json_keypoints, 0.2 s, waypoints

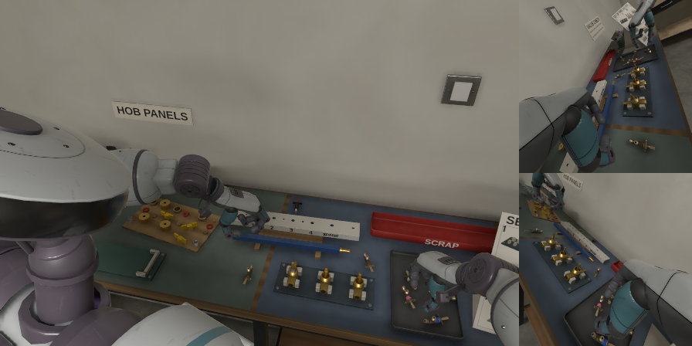R 689 -323 98, 3 12 -99, 70 70 11, 28, tips 21 24 153, 22 91 155, 9 54 93. L 601 144 126, 1 -1 -100, -82 57 -1, 12, tips 24 -35 133, 26 -81 135, 9 -54 93. Base. Camera -62 -386 954, 66 47 -59, 56 -83 -3
{"right": {"points": [685.3, -337.1, 216.7, 671.9, -339.5, 95.1, 705.6, -305.7, 100.2], "thumb": [21.1, 24.5, 153.4], "index": [21.7, 91.5, 154.6], "middle": [8.8, 54.4, 92.7]}, "left": {"points": [599.1, 145.1, 246.2, 587.4, 153.6, 126.0, 613.6, 135.3, 126.4], "thumb": [24.2, -35.4, 133.1], "index": [26.0, -81.5, 135.1], "middle": [8.6, -54.1, 92.6]}, "base": [0.0, 0.0, 0.000]}

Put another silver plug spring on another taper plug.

{"right": {"points": [685.3, -337.7, 217.0, 672.1, -339.9, 95.4, 705.4, -306.5, 100.4], "thumb": [21.2, 25.3, 153.0], "index": [21.6, 90.8, 154.6], "middle": [8.8, 54.6, 92.8]}, "left": {"points": [590.8, 202.6, 245.7, 577.6, 210.3, 125.6, 605.8, 194.7, 125.8], "thumb": [24.2, -35.1, 133.1], "index": [25.9, -81.9, 135.1], "middle": [8.6, -54.0, 92.8]}, "base": [0.0, -0.1, 0.000]}
